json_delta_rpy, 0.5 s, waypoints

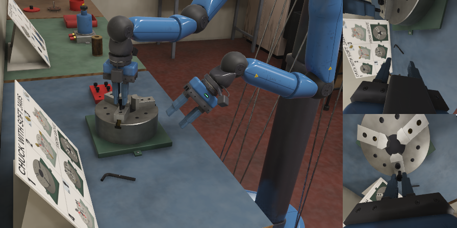R 614 81 170, 0 0 -100, -90 43 0, 15. L 473 217 168, 72 0 -70, -69 14 -71, 48. Base. Camera 783 1073 685, -28 -83 -49, -96 29 6

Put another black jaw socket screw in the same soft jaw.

{"right": {"position": {"x": -0.1, "y": -1.3, "z": -19.0}, "grip": 0.00}, "left": {"position": {"x": -0.1, "y": 0.0, "z": 0.0}}, "base": {"forward": 0.0, "left": 0.1, "turn_left": 0.0}}
